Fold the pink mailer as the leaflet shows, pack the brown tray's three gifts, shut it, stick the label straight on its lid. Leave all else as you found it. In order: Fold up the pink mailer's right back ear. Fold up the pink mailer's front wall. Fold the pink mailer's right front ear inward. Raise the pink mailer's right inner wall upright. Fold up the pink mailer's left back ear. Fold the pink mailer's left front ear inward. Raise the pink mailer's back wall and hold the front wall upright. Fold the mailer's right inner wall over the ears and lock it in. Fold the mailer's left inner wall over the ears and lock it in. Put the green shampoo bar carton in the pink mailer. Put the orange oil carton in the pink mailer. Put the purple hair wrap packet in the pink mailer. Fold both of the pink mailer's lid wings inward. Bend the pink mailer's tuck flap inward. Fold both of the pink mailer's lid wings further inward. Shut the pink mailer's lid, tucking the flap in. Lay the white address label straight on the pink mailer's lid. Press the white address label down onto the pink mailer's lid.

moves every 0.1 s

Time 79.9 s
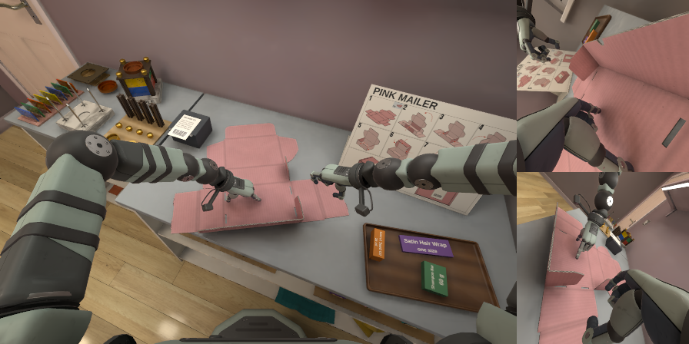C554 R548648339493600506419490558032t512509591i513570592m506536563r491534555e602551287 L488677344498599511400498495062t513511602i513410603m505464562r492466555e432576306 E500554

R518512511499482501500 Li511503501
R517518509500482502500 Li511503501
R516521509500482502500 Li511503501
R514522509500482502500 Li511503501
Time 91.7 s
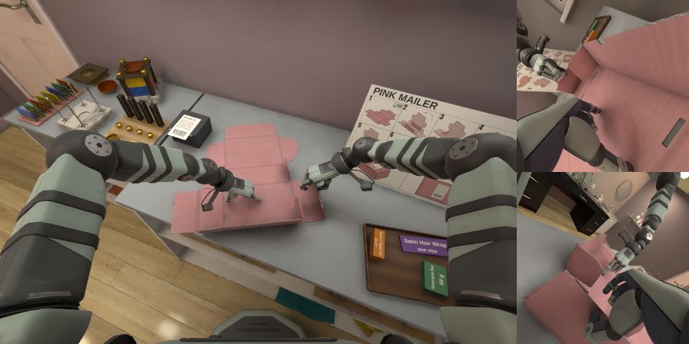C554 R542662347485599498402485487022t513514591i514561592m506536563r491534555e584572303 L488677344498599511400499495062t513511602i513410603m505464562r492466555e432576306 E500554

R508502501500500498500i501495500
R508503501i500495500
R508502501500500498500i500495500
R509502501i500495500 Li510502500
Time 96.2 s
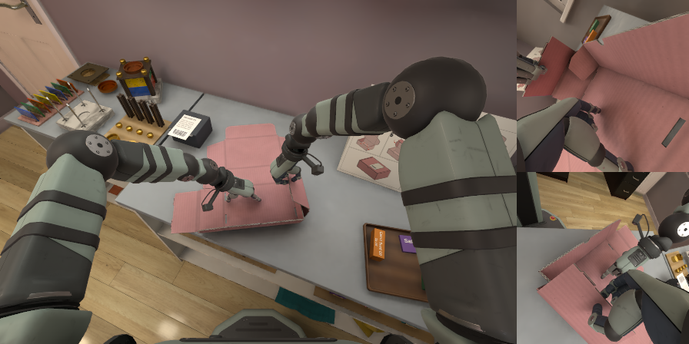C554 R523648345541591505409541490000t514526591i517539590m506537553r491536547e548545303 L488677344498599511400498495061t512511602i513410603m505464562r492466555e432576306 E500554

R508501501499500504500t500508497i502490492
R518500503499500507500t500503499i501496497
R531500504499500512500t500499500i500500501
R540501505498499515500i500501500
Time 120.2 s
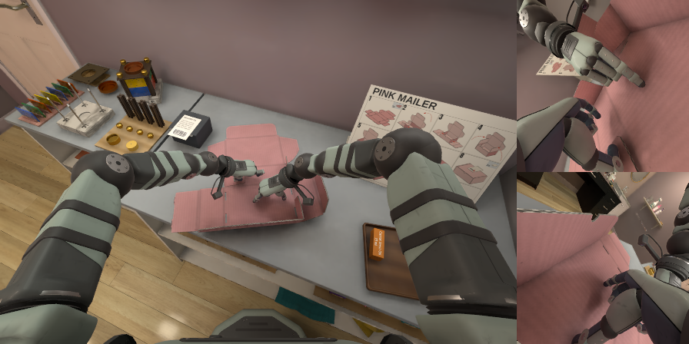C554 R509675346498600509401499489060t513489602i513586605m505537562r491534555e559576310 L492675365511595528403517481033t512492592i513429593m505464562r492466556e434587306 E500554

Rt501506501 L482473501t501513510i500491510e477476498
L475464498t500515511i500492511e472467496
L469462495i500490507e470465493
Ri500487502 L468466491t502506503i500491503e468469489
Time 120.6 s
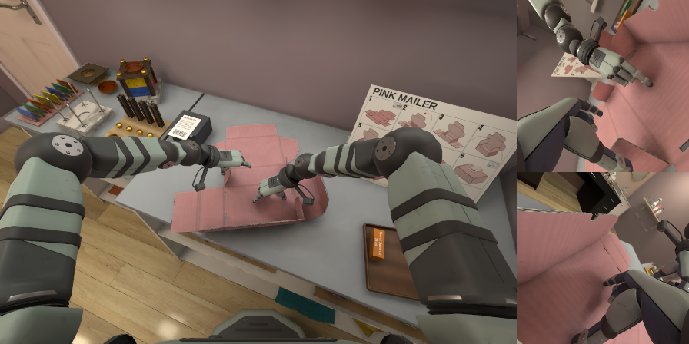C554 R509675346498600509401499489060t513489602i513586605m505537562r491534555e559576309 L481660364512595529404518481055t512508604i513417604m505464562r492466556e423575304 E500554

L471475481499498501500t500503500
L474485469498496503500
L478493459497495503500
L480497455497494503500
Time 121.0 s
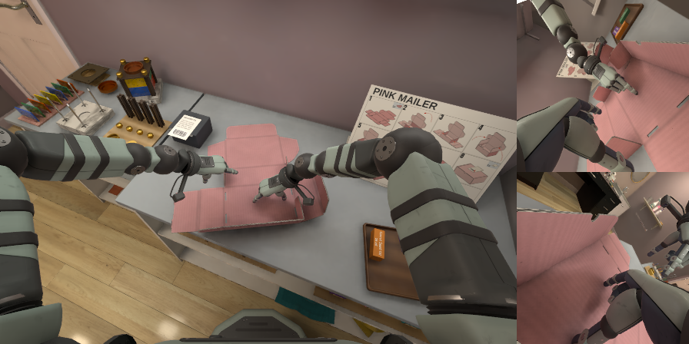C554 R509675346498600509401499489060t513489602i513586604m505537562r491534555e559576309 L470654349507596527404514474060t513510603i513412604m505464562r492466556e410563297 E500554

L480500453497493504500
L481500452497494504500e472489476
L481500452497494503500e473493475
L481500452497494503500e473494473
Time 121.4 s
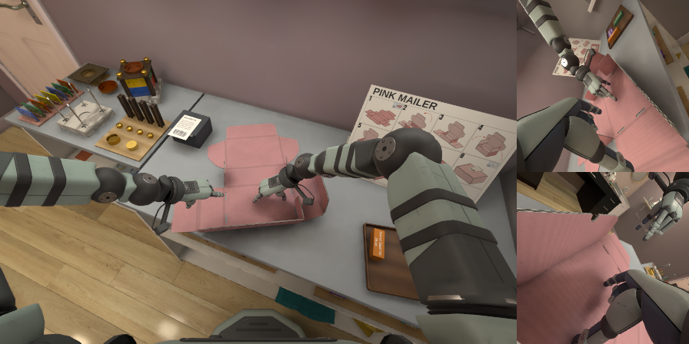C554 R509675346498600509401499489060t513489602i513586604m505537562r491534555e559576310 L462653328500597524407509465060t512510603i513412604m505464562r492466556e398557287 E500554

Ri500487502 L481500452497493504500
L481500452497493504500
Ri500487503 L482500454498493503500
L484502459498493502500
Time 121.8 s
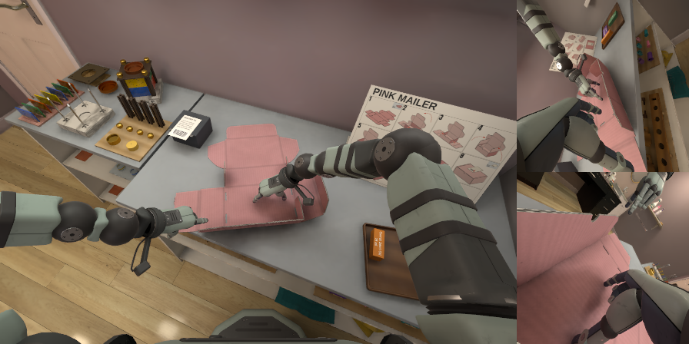C554 R509676346498600509401499488060t512489602i513586604m505537562r491534555e559576310 L454653307493598520411503455060t512510603i513412604m505464562r492466556e388557273 E500554

L490507469500490500500
L497512480502488497500
L502516489503486495500
L504519494504485495500
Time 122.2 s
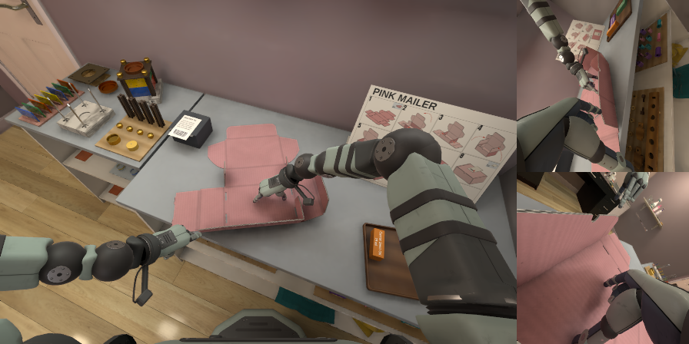C554 R509676346498600509401499488060t512489602i512586605m505537562r491534555e559576310 L453658299494597522421509439060t512510603i513412604m505464562r492466556e381567264 E500554

L505519496505484495500
L505519497506484494500
L505519497506485494500
L505518496505486494500
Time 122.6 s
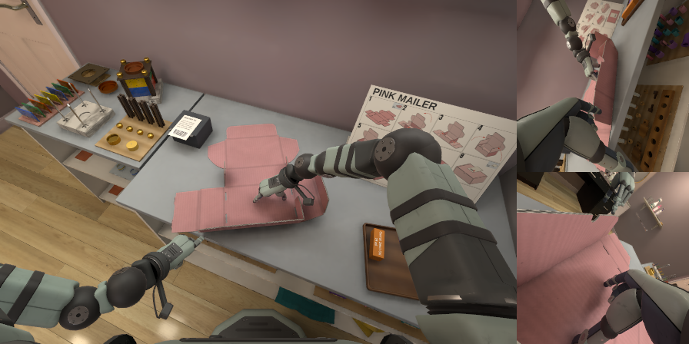C554 R509676346498600509401499488060t512489602i512586605m505537562r491534555e559576310 L455666298496596529438520424060t512510603i513412604m505464562r492466556e382586267 E500554

L504514497504488496500
L502510498503491497500
L501505500
hold
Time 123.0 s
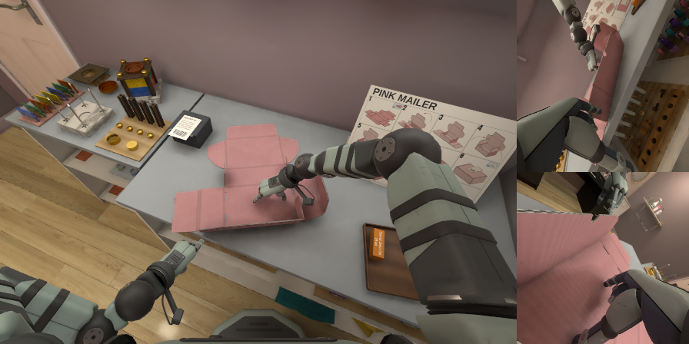C554 R509676346498600509401499488060t512489602i513586605m505537562r491534555e559576310 L455669297496595532447525419060t512510603i513412604m505464562r492466556e387598268 E500554

hold
Rt502506501
hold
Ri501488502
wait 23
L501501501500499500500
L501502504501496499500
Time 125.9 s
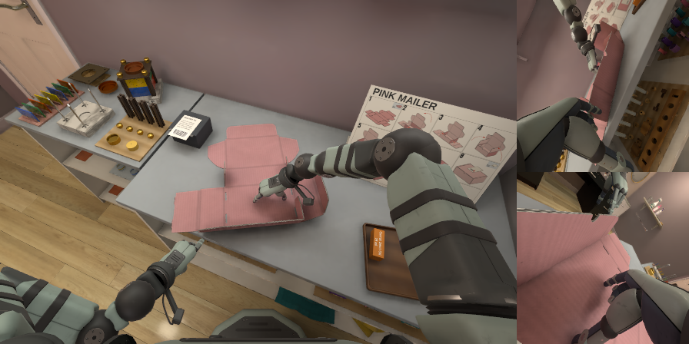C554 R509676346498600509401499488060t512489602i513586604m505537562r491534555e559576310 L455669297496595532448525418060t512510603i513412604m505464562r492466556e387599268 E500554

L501503507502493499500e507517499
L501503511503490498500e508523496
L501503514504489498500e509524495
L500500518503492499500e504512497
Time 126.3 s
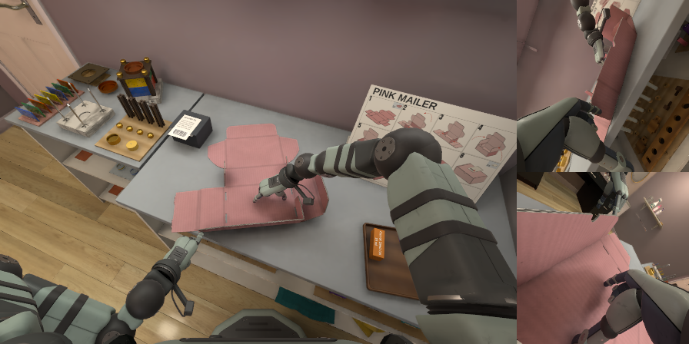C554 R509675346498600509401499488060t512489602i513586604m505537562r491534555e559576310 L455670302494593536460530413060t512510603i513412604m505464562r492466556e390607267 E500554

L500497521e499496502
L501496523e498488507
L504496523499499500500i500499500
L508495520498498498500
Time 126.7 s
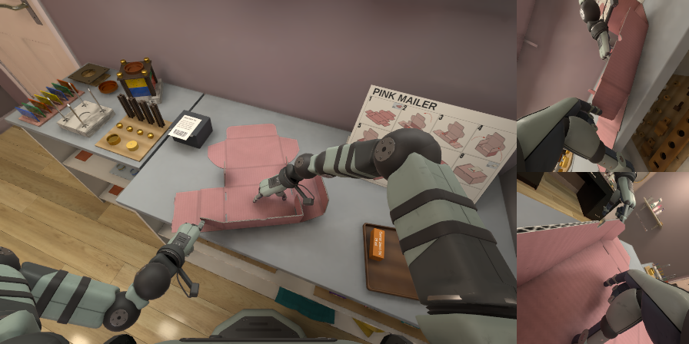C554 R509676346498600509401499488060t512489602i513586604m505537562r491534555e559576310 L456669311493593535463530412059t512510603i513414605m505464562r492466556e390604270 E500554

L512493518496497497500e505486518
L516493516495496497500i500497499e507488519
L518493514494495497500
L516495510495496497500i500496499
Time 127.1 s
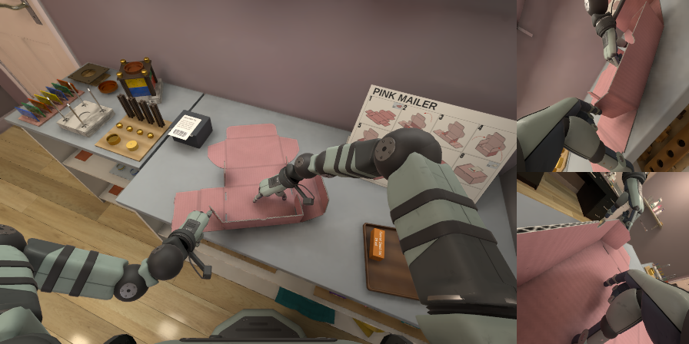C554 R509675346498600509401499488060t513489602i513586604m505537562r491534555e559576310 L462666317495596528470525408059t512510603i512413605m505464562r492466556e393599277 E500554

L512495507497497497500
L507498504i501497499
Li501497499
L500500501499500500500
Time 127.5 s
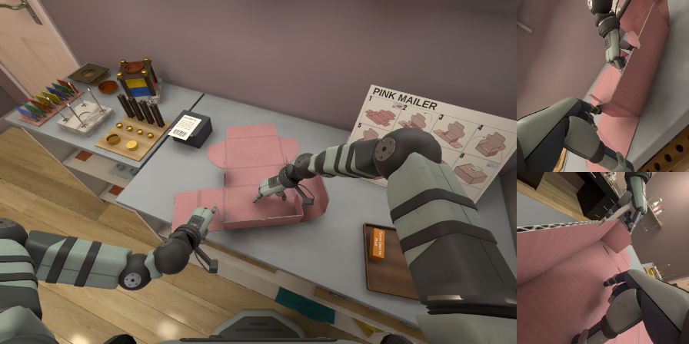C554 R509675346498600509401499488060t513489602i513586604m505537562r491534555e559576310 L465665318497596526472524407060t512510603i513412604m505464562r492466556e394598279 E500554

L500500501i501497499
hold
hold
hold
hold
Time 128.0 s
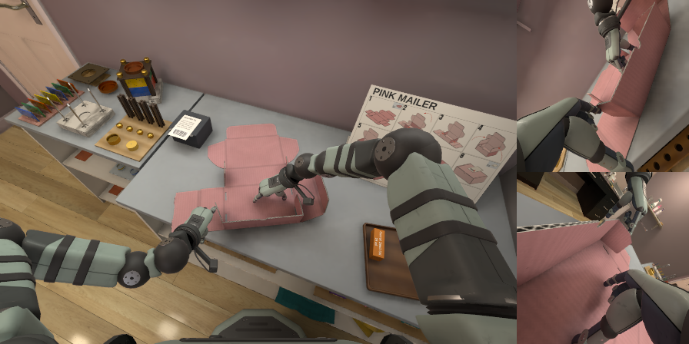C554 R509675346498600509401499488060t513489602i513586604m505537562r491534555e559576310 L465665318497597526472524407060t512510603i513411604m505464562r492466556e393597279 E500554

hold
Li500499500
L503500501t500494501i500502500
L510499504498498498500t500491499i499505501
L516499506496496497500i500505502
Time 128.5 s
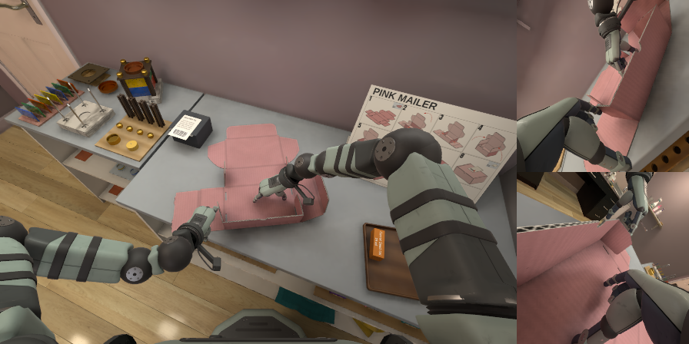C554 R509675346498600509401499488060t513489602i513586604m505537562r491534555e559576310 L467665319498597524474523406051t512503604i512415605m505464562r492466556e394597280 E500554

L518498507496496497500t500494496i500507499
L518498505496496496500t500495494i500507496
L517499502496496496500i501505496
L516500501496496497500t500495494i501502494
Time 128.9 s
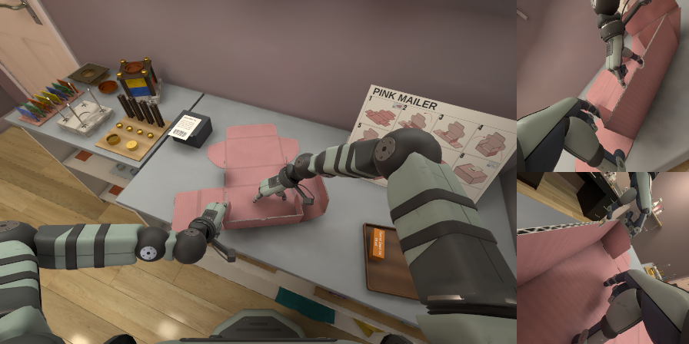C554 R509675346498600509401499488060t513489602i513586604m505537562r491534555e559576310 L475664320502598519481519404041t513497598i512424602m505464562r492466556e396602280 E500554

L515501500497497498500t500494493i500503494
L513502500t500495494i500503494
Ri500487503 L509502502t500496496i500504494
L504502504500499500500t501496498i501504495
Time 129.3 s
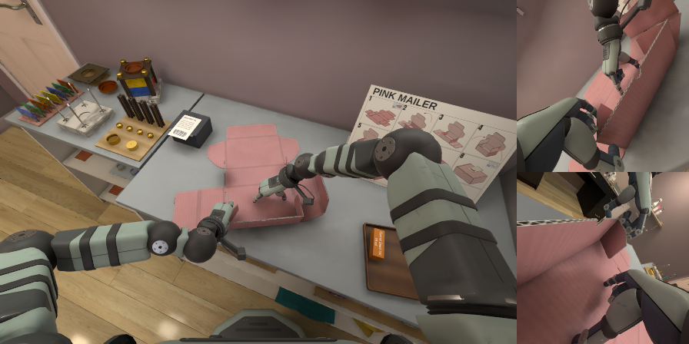C554 R509675346498600509401499488060t513489602i513586604m505537562r491534555e559576310 L479664320503599517484517403032t513491591i512429594m505464562r492466556e400609279 E500554

L502503505t501496499i501504497
L502503504i501504498
L502503504500499501500t500495499
L502504504t500495500i500504500
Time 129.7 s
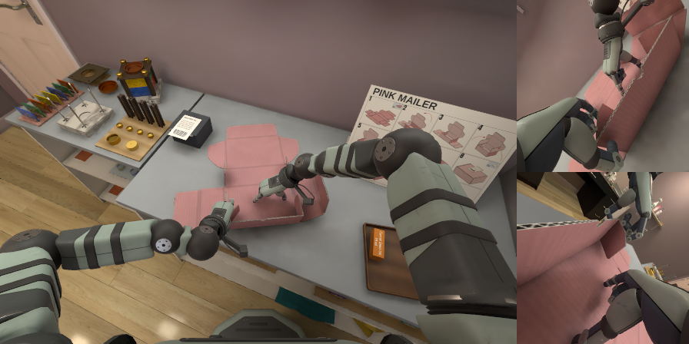C554 R509675346498600509401499488060t512489602i513586605m505537562r491534555e559576310 L479665322503598517486518403025t513486590i513434591m505464560r492466556e401610280 E500554

L504504503499499500500t500496500i500505500
L507504501499499500500i500505500
L509504499i500505500
L509503499500499500500t500499500i500505500
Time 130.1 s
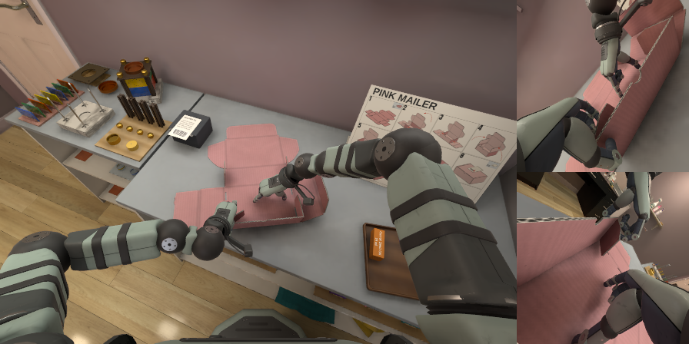C554 R509675346498600509401499488060t512489602i513586605m505537562r491534555e559576310 L482666321503599517487517402019t513484591i514440592m505464562r492466556e404613280 E500554

L508501499t500504500i501505500
L507501499500499500500i501505500
L506501499500498501500i500505500
L505501499i500505500
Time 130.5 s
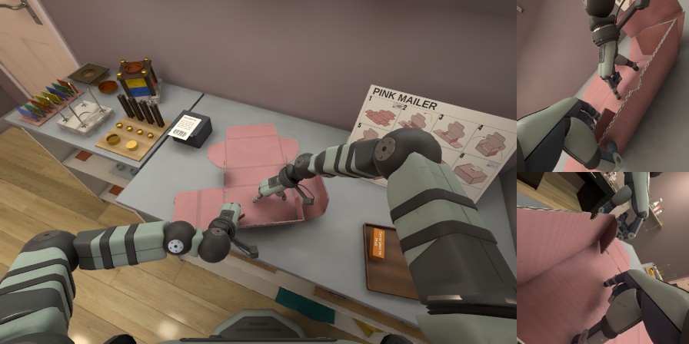C554 R509675346498600509401499488060t512489602i513586605m505537562r491534555e559576310 L484666321502599517489517402020t513487591i514445592m505464562r492466556e406615281 E500554

L506502498500499500500i500505500
L505502498i501505500
L504501498500499500500t500496500i500502499r500500499
L503501498t501493499i501504497m500500498r500500498
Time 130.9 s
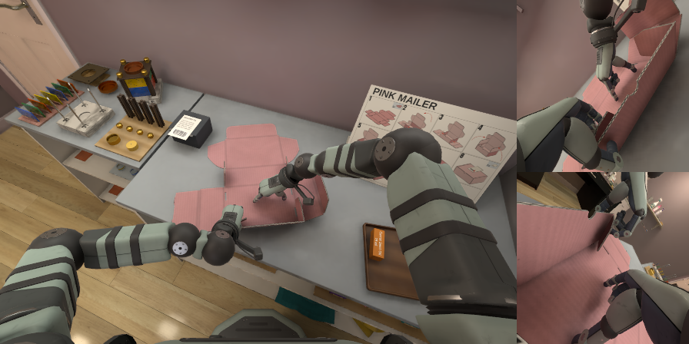C554 R509675346498600509401499488060t512489602i513586605m505537562r491534555e559576310 L486666320502598517491517402017t513486591i515449592m505464562r492466555e408615282 E500554

L503501498500499500500t501489498i502507495m500500497r500500497
L503501498500498500500i501506496
L503501498i501505499m500500497r500500498
L502501498t501498500i500502502m500500497r500500498
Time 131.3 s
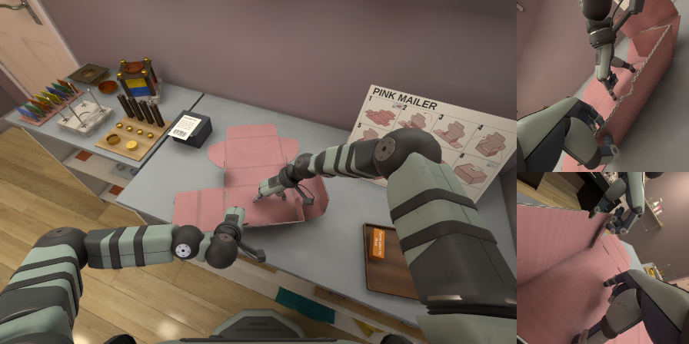C554 R509675346498600509401499488060t512489602i513586605m505537562r491534555e559576310 L487667318502598517492518402005t514477589i516455589m505464558r492466552e410616283 E500554

L501501499500499500500r500500498
L501501500t501498499i500503500m500500497r500500498
Lt500497499i500504499r500500498
Lt501496499i501505498m500500498r500500498
Lm500499498r500499498
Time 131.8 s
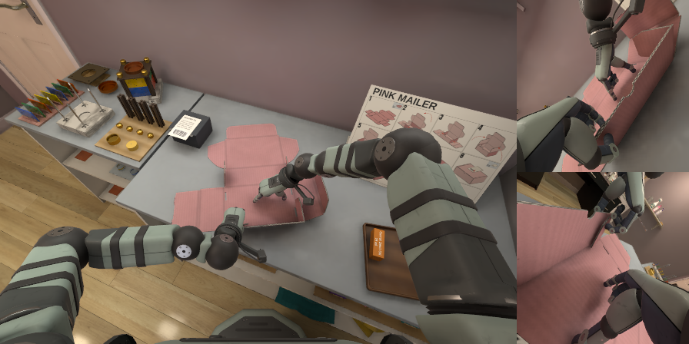C554 R509675346498600509401499488060t512489602i513586605m505537562r491534555e559576310 L487667318502598518493518402004t514476590i516455591m505464555r492466550e410616283 E500554

Lt501494498i501508497
Lt500493496i501509495r500499499
Ri501488502 Lt501493496i502510495m500499499r500499499
hold
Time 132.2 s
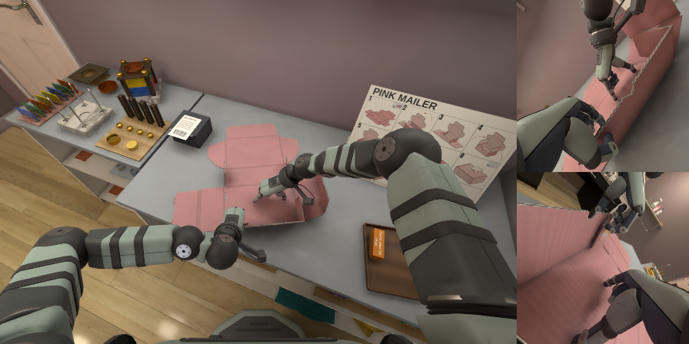C554 R509675346498600509401499488060t513489602i513586605m505537562r491534555e559576310 L487666318502598518493518402004t514475591i516455591m505462553r492465548e410615283 E500554

Lr500499499
hold
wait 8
L500500501500500500500
hold
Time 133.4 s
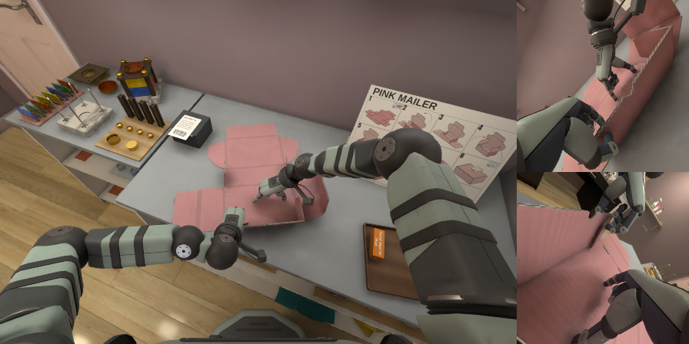C554 R509675346498600509401499488060t513489602i513586604m505537562r491534555e559576310 L487666318502598518494518402004t514475591i516455592m505462553r492464547e410615283 E500554

hold
L501501500
Lt500494497i502511493
L500500500500500500500
hold
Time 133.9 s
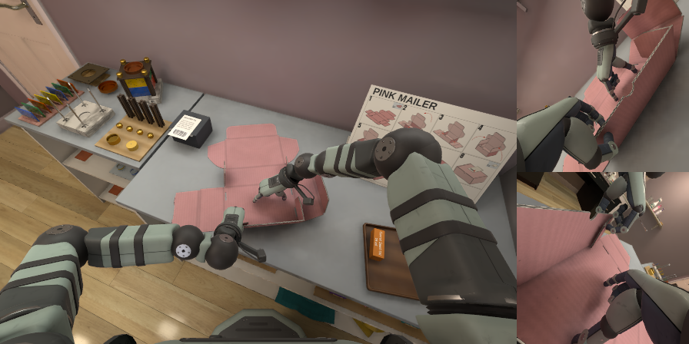C554 R509675346498600509401499488060t513489602i513586604m505537562r491534555e559576310 L487666318502598519494519402004t515475591i516454592m505462553r492464547e410614284 E500554

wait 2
Lt500496499i501507496
Lt500499499i500502499
Rt501506501 Lt500501500i499500500
Li499499500
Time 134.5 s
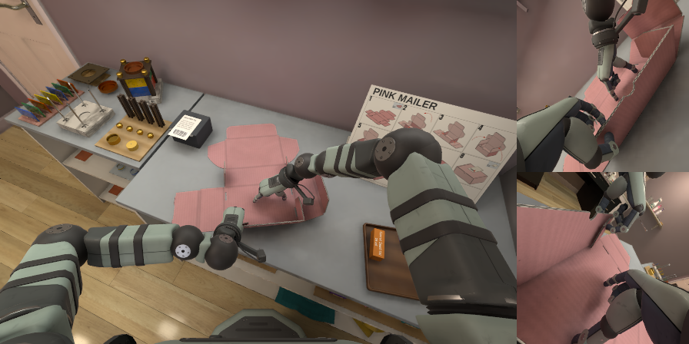C554 R509675346498600509401499488060t513489602i513586604m505537562r491534555e559576310 L487666318502598519494519402005t515475591i517454593m505462553r492464547e410614284 E500554

L501501501t500501500
Lt500501500i500498500
Lt500504499i500496499
Ri500487502 Lt499507499i499489499m500501503r500501503
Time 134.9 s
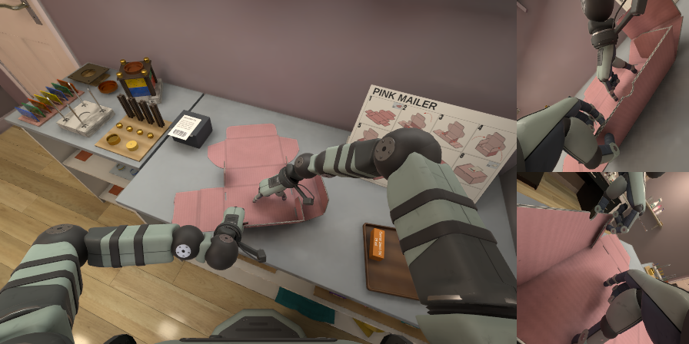C554 R509675346498600509401499488060t513489602i513586604m505537562r491534555e559576310 L487666318502598519494519402008t515477591i516452592m505462553r492464547e410614284 E500554

Lt499508500i499484498m500502506r500501504
Rt501506501 Lt499509501i497481498m500502506r500501504
Ri500487503 Lt499509501i497483497m500500506r500501505
Lt499509503i498491500m500500505r500501504
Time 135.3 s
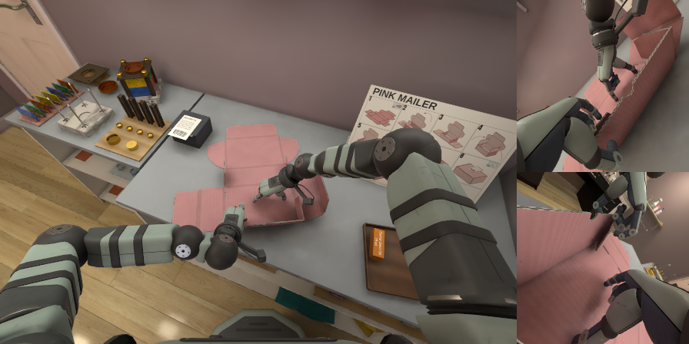C554 R509675346498600509401499488060t512489602i513587604m505537562r491534555e559576310 L487666318502598519494519402027t514488591i514432590m505464558r492466552e410615284 E500554

Lt499506502i499498501m500499506
Lt499502501m500499504r500500502
Lt500499498i500502501m500499505
L500503501498500501500m499499505
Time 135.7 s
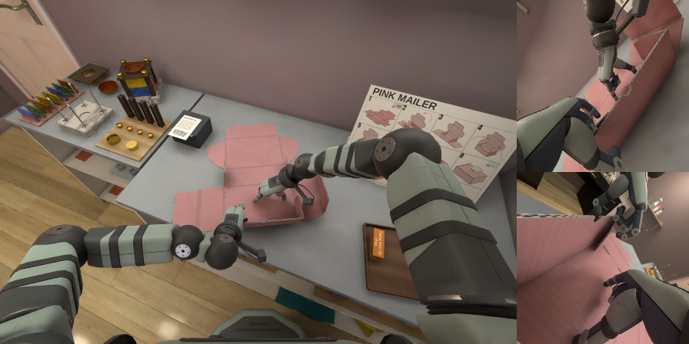C554 R509675346498600509401499488060t512489602i512586604m505537562r491534555e559576310 L487665319502598519494519402034t513493593i513430591m506463561r492466555e410615284 E500554

L501501501t500498498
L500496501
L500490503m500500503
L498484504m500500499
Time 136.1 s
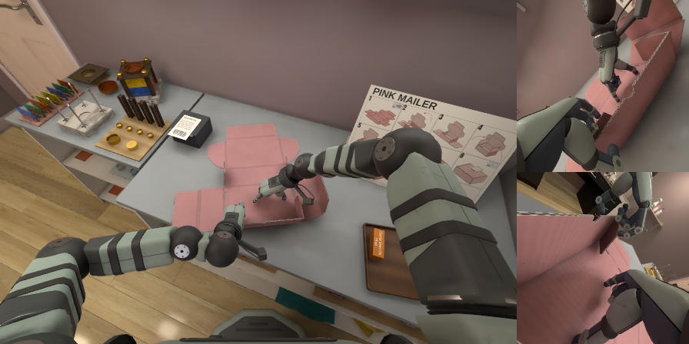C554 R509675346498600509401499488060t512489602i513586604m505537562r491534555e559576310 L487663319501598517494517402032t513491591i513430591m505463565r492466555e410620278 E500554

L497481504499502500500m500501498
L496481507498505500500m500500497
L496484510498508501500
Rt502506501 L494488513498511501500
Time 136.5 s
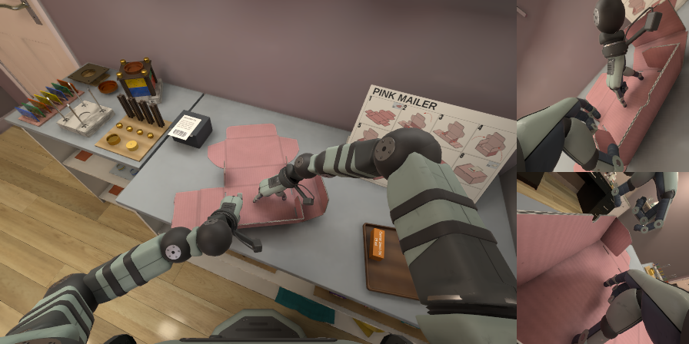C554 R509675346498600509401499488060t512489602i513586604m505537562r491534555e559576310 L486655321502599515487515402032t513491591i513430591m505463563r492466555e414634263 E500554

L492494513498510501500
Ri501487502 L491500509499505502500
hold
hold
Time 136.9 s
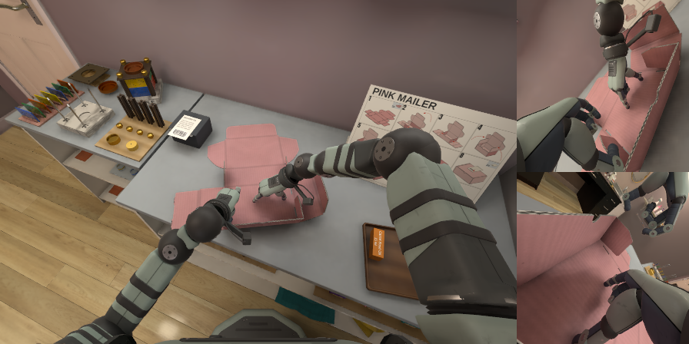C554 R509675346498600509401499488060t512489602i513587604m505537562r491534555e559576310 L483654324502599513478513403032t513491591i513430591m505463562r492466555e427644249 E500554

Ri501487503 L499500502500500500500
hold
hold
hold
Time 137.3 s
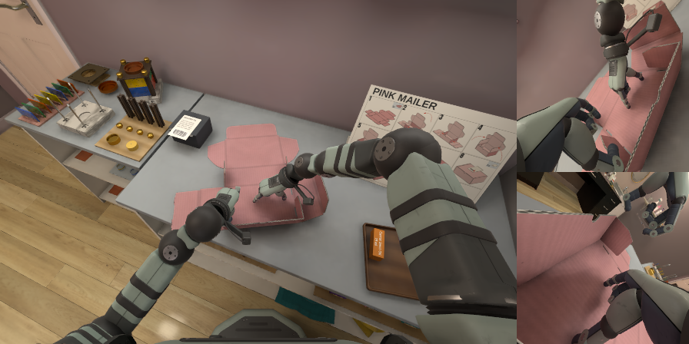C554 R509675346498600509401499488060t513489602i513586604m505537562r491534555e559576310 L483653324502599513478513403032t513491591i513430591m505463562r492466555e427644249 E500554

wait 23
Rt501506501
hold
hold
hold
hold
hold
hold
hold
hold
hold
hold
hold
hold
hold
hold
hold
hold
hold
hold
Rt502506501
hold
hold
hold
Ri500487503
hold
hold
Ri500487502
hold
hold
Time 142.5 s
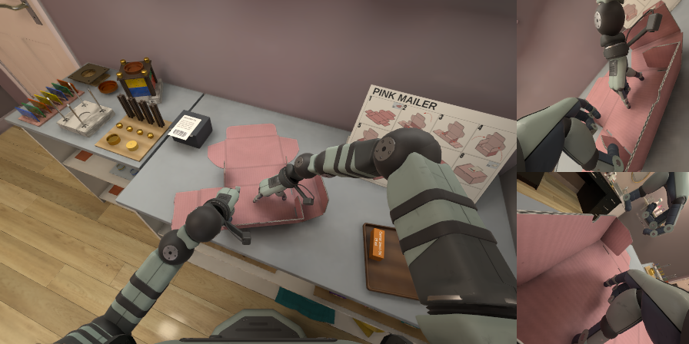C554 R509675346498600509401499488060t512489602i513586604m505537562r491534555e559576310 L483653325502599513478513403032t513491591i513430591m505463562r492466555e427644249 E500554

hold
Rt503505501
hold
hold
hold
hold
hold
Ri501487503
hold
hold
hold
Rt503506501
hold
hold
hold
hold
hold
hold
Rt504506501
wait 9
Ri500487502
hold
hold
hold
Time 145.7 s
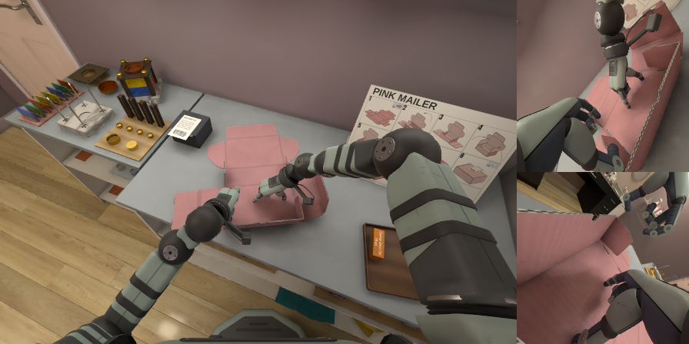C554 R509675346498600509401499488060t513489602i513587604m505537562r491534555e559576310 L483653324502599513478513403032t513491591i513430591m505463562r492466555e427644249 E500554

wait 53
Ri500487503
hold
hold
hold
hold
hold
hold
hold
hold
hold
hold
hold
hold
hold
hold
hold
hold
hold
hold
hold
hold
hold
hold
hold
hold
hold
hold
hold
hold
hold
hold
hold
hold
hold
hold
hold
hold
Rt504507501
hold
hold
hold
hold
hold
hold
hold
hold
hold
hold
hold
hold
hold
hold
hold
hold
L498500504502501501500
L497498509505502503500
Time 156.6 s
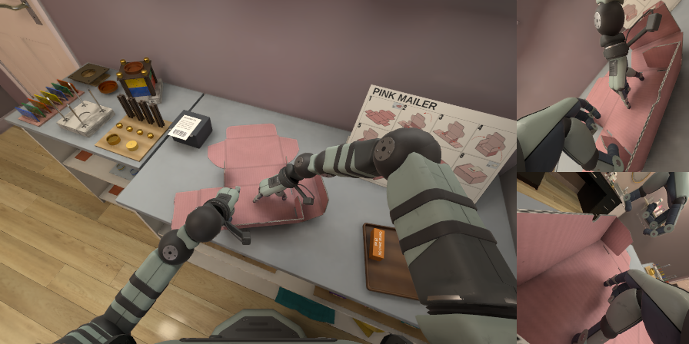C554 R509675346498600509401499488060t513489602i513587604m505537562r491534555e559576310 L483653325501599514477514404032t513491591i513430591m505463562r492466555e426644250 E500554

Rt504507502 L494496515509502505500
L492495519512503506500e446454547
L489496520512503506500e454446547
L490496518511503506500e469448542
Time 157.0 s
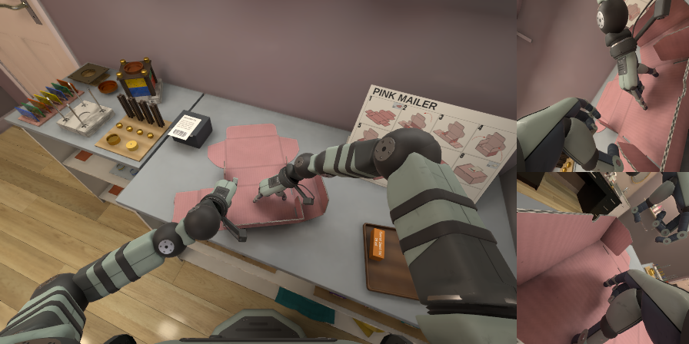C554 R509675346498600509401499488060t513488602i513586605m505537562r491534555e559576310 L480651332494595530472527408032t513491591i513430591m505463562r492466555e406626267 E500554

L491496517510503506500e482454536
Ri500488502 L491497519511504507500e491463527
L490496521511506507500e494474516
L491497520506508506500e491487500
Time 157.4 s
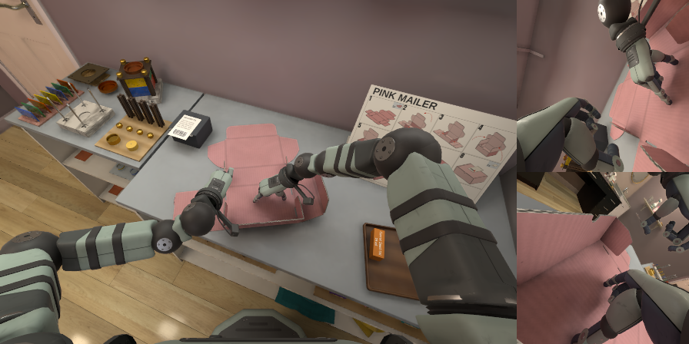C554 R509675346498600509401499488060t513489602i513586605m505537562r491534555e559576309 L475649341487588545463538415032t513491591i513430591m505463562r492466555e401610279 E500554

Rt503507501 L495498517501511505500e488493492
L496499514496514505500e490490496
L497500513493515504500e493484504
L496500513491515504500
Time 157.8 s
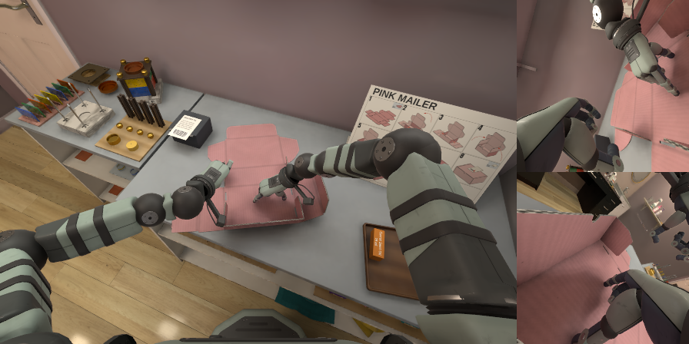C554 R509675346498600509401499488060t513489602i513586604m505537562r491534555e559576310 L473648347490589545445533423032t513491591i513430591m505463562r492466555e397605278 E500554

L497501513491515504500
L497501513491516505500
Rt503506501 L498500513491516505500
L498499513491516504500
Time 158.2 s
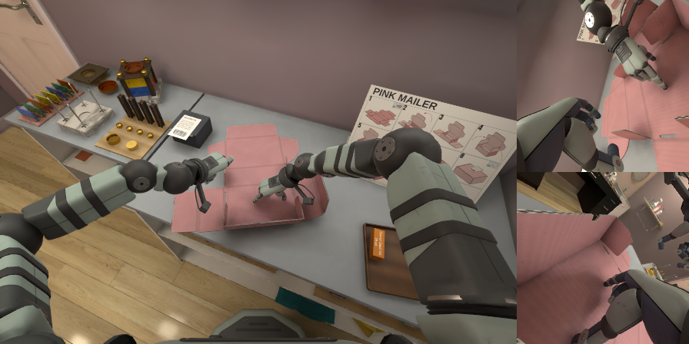C554 R509675346498600509401499488060t513489602i513586604m505537562r491534555e559576310 L471648352493593535427519434032t513491591i513430591m505463562r492466555e397598283 E500554

L498500513492516504500
L498500514492516504500
L499500514492516504500
L499500513492516505500e519489519
